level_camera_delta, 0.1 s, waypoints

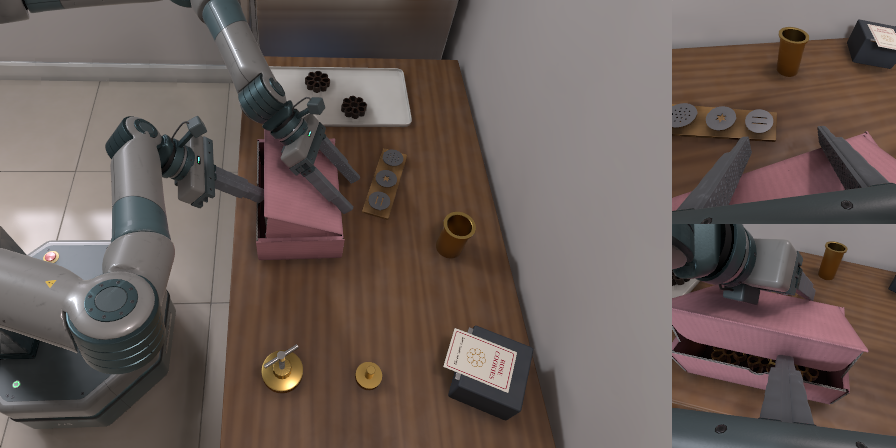R -100 849 596, 73 67 12, 16 0 -99, 0. L 84 877 634, 68 67 -30, -19 -24 -95, 89. Base. Camera 949, 5 85 53, 100 -6 0

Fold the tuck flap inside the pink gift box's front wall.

R497507500501500499501 L498500499501501480501 B501501500
